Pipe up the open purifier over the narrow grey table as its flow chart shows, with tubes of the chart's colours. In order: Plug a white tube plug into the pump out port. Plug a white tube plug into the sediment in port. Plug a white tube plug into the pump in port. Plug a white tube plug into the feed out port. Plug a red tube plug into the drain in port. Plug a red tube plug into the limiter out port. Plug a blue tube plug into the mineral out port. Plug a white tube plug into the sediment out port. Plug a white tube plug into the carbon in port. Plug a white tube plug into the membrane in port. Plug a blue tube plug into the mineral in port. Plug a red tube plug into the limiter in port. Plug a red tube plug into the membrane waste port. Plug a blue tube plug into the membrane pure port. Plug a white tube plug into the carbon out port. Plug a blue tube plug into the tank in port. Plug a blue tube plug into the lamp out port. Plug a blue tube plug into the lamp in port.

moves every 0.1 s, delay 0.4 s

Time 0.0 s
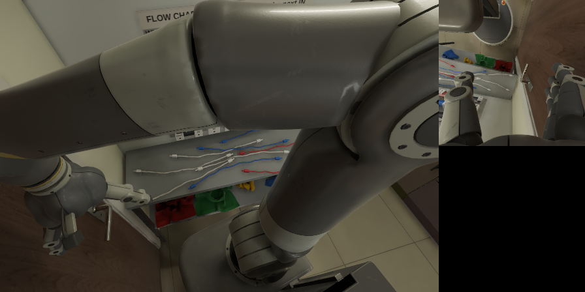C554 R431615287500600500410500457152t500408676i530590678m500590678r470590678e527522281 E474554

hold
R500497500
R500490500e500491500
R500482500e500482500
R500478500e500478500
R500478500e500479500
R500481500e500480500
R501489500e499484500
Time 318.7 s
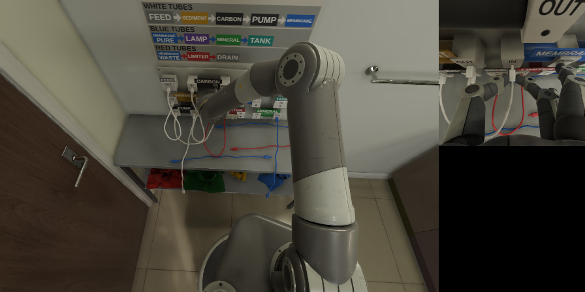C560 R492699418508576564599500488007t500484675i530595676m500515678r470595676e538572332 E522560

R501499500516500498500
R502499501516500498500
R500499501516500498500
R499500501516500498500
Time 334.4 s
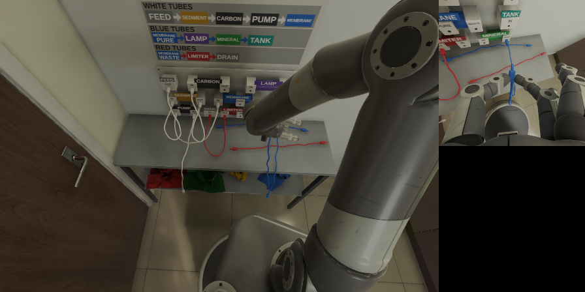C560 R548677375535581548591481464007t500484675i530595676m500514678r470595676e550536300 E522560

R495546529505492506500
R497540535504494505500
R498533541503495504500
R500523538503497503500
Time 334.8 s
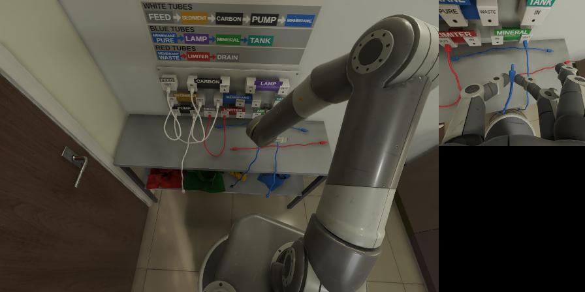C560 R545699386521579557597490477007t500484675i530595676m500514678r470595676e562555318 E522560

R501514531t500520491m500464480r500499500
R501506521t500521490m500465481
R501502511
R501500505
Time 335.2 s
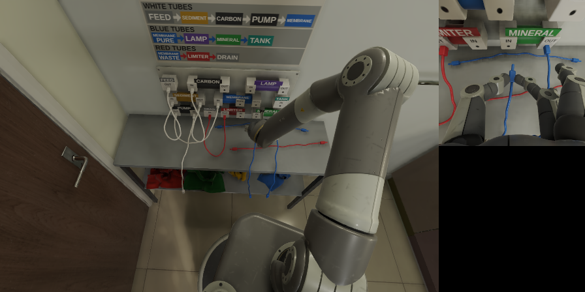C560 R543716401510578562599498487007t500484675i530595676m500515678r470595676e570575329 E522560

hold
hold
hold
hold
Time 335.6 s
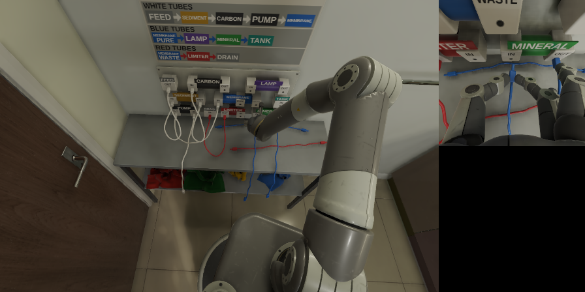C560 R543720410508577564599499488007t500484675i530595676m500515678r470594676e570581332 E522560

hold
hold
hold
hold
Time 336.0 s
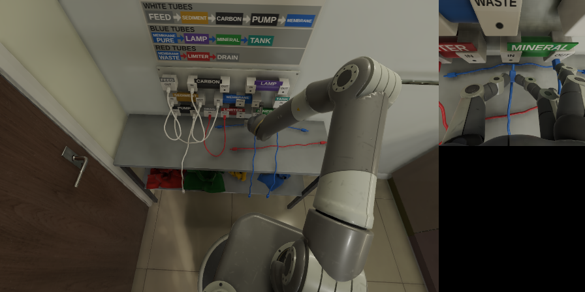C560 R543720411508577564599500488007t500485675i530595676m500515678r470594676e570581332 E522560

hold
hold
hold
hold
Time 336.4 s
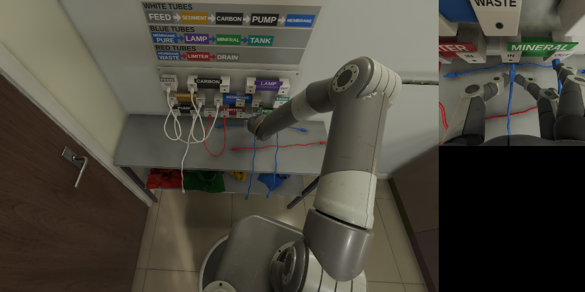C560 R543720411508577564599500488007t500485675i530595676m500515678r470594676e570581332 E522560

hold
hold
hold
hold
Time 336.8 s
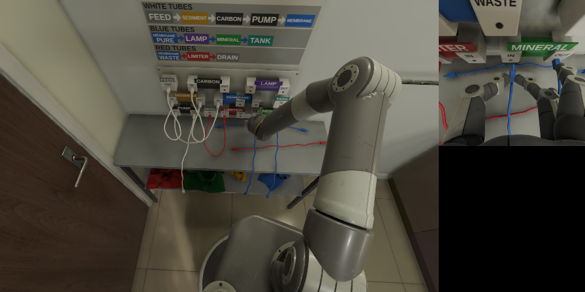C560 R543720411508577564599500488007t500485674i530595676m500515678r470594676e570581332 E522560

hold
hold
hold
hold
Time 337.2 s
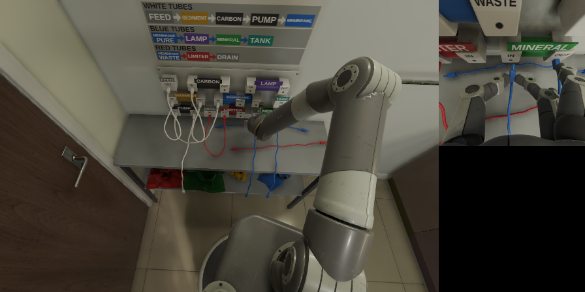C560 R543720411508577564599500488007t500485674i530595676m500515678r470594676e570581332 E522560

hold
hold
hold
hold
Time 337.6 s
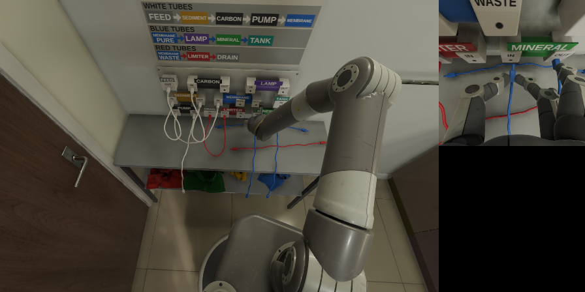C560 R543720411508577564599500488007t500485674i530595676m500515678r470594676e570581332 E522560

hold
hold
hold
hold
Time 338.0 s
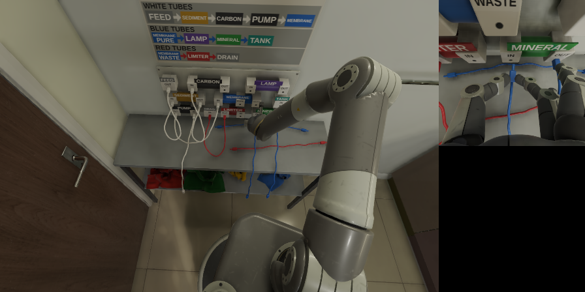C560 R543720411508577564599500488007t500485674i530595676m500515678r470594676e570581332 E522560

hold
hold
hold
R498503504496502501500m500464480
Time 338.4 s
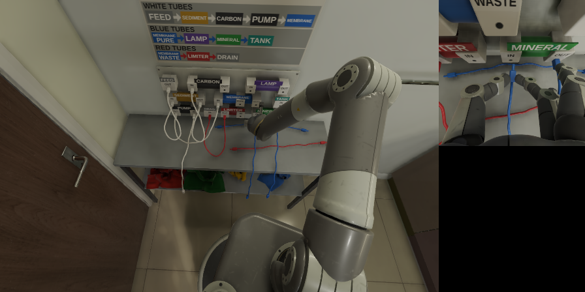C560 R543720411508577564599500488007t500485674i530595676m500515678r470594676e570581332 E522560

R495506508493504501500
R495503509495503500500
R498500506498501500500
R501499505
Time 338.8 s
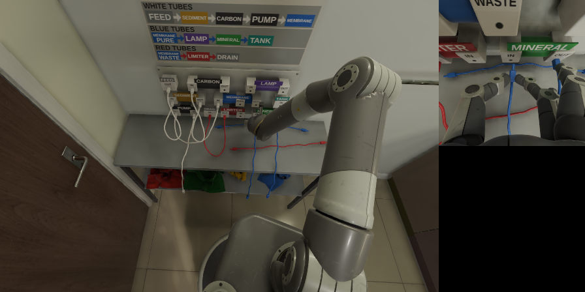C560 R543720411508577564599500488007t500485674i530595676m500515678r470594676e570581332 E522560

R501499505
R500499504
R500498502
R501497502
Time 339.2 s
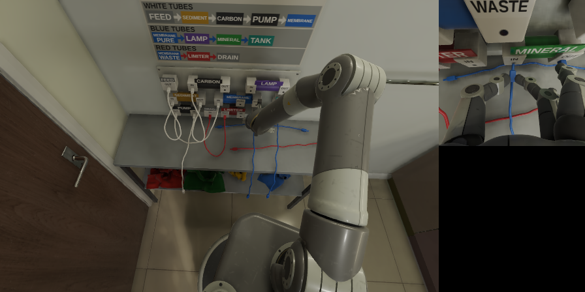C560 R542722414510581558599500484007t500485674i530595676m500515678r470594676e563580334 E522560

hold
hold
hold
R501499501
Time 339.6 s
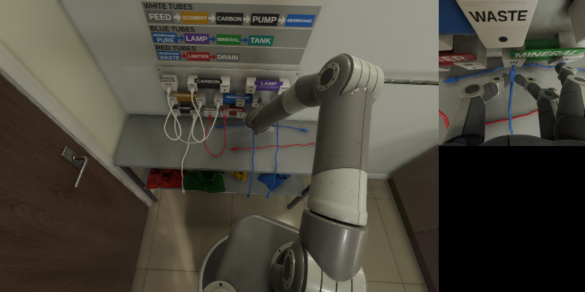C560 R542722416510581558599500484007t500485674i530595676m500515678r470594676e562580334 E522560

hold
hold
R501499501
hold
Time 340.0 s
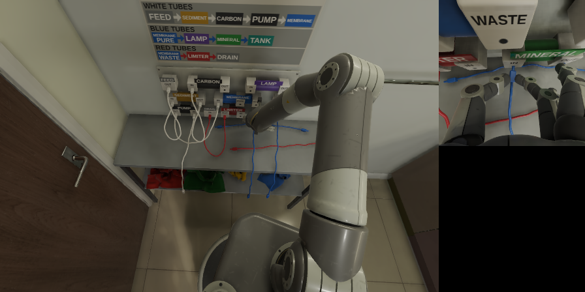C560 R542721416510581558599500484007t500485674i530595676m500515678r470594676e561580334 E522560

hold
hold
R502500499507499498500
R503500498515499497500
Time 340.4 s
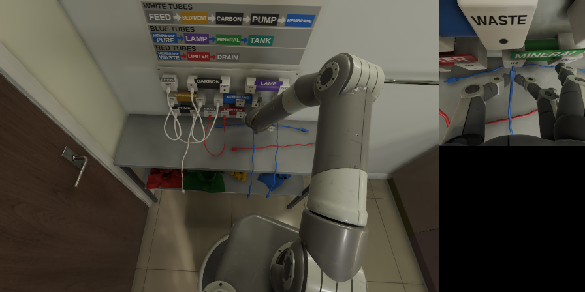C560 R542721416510581558599500484007t500485674i530595676m500515678r470594676e561580334 E522560

R503499499518499498500
R501499499519498498500
R501500499519498498500
R501500500519498498500
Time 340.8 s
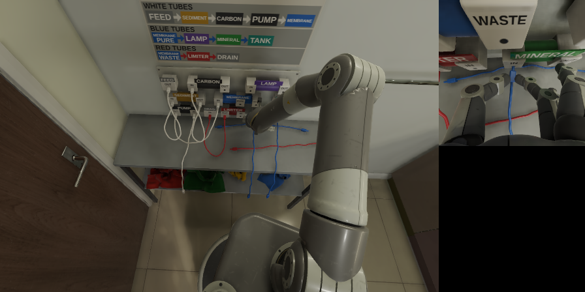C560 R542721415510579561599499484007t500485674i530595676m500515678r470594676e564581334 E522560

R501500500519498498500
R500501500517499498500
R499501502510499499500
R500499506
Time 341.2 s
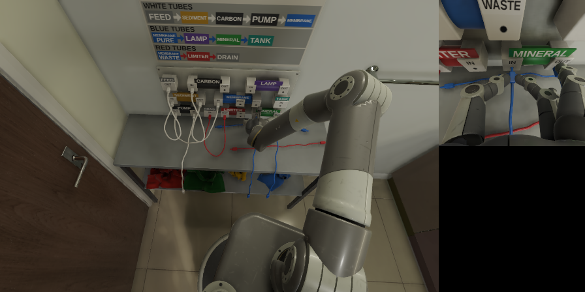C560 R543721415511562577599499486007t500485674i530595676m500515678r470594676e574593334 E522560

R500498507501500500500
R500499508500500500500
R500500509
R500500507
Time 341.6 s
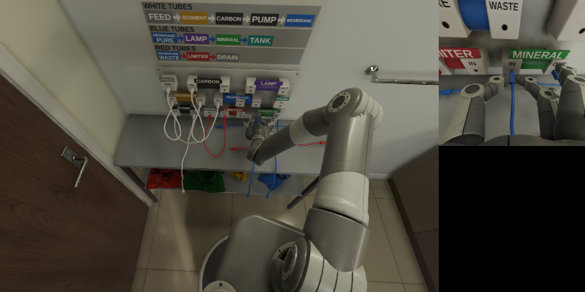C560 R543721415511541590599500488007t500485674i530595676m500515678r470594676e579606335 E522560

R500499507
R500500508
R500500509
R500500510
